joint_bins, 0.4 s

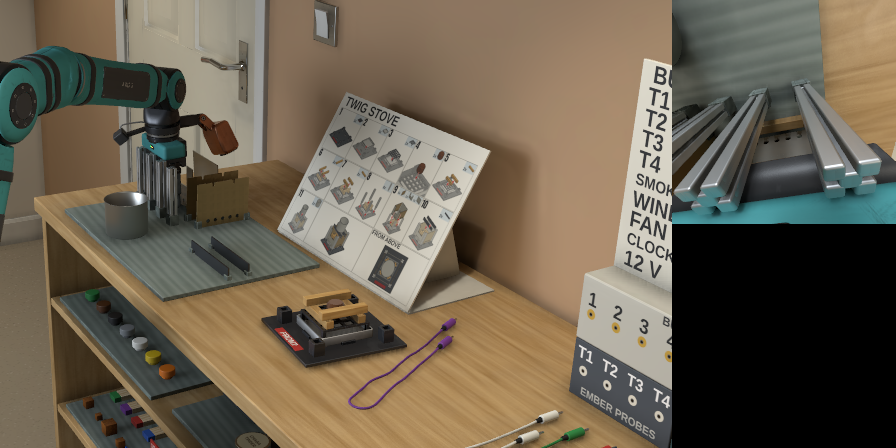R joints -19 17 89 -1 73 38, 784 244 27, 3 -1 -100, 32 95 0, 79. Base. Camera -669 -1296 795, 74 56 -36, 62 -79 4

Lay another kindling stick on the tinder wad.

128 127 123 128 134 128 158 128 128 128
